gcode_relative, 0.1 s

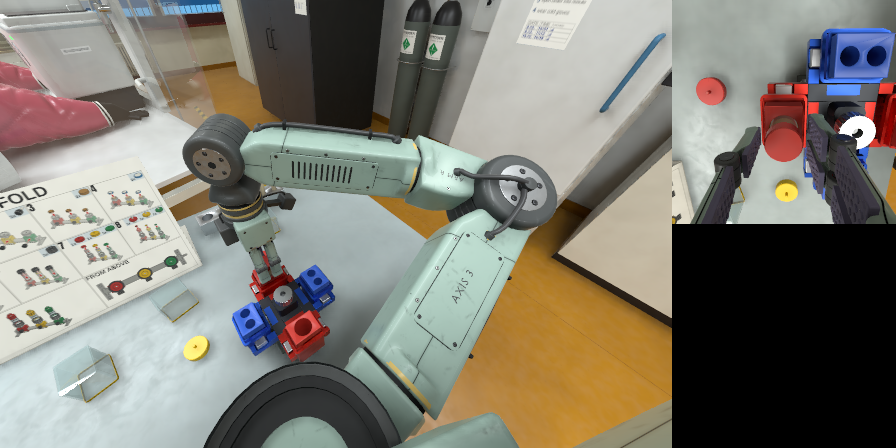R 541 33 152, 1 0 -100, -94 -33 -1, 43. Base. Head -17 46. Camera 233 -24 549, 67 -20 -72, -29 -96 0

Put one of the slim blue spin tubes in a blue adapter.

G91 G1 X0.0 Y0.0 Z0.0 A0.0 B0.0 C0.0 S46.8
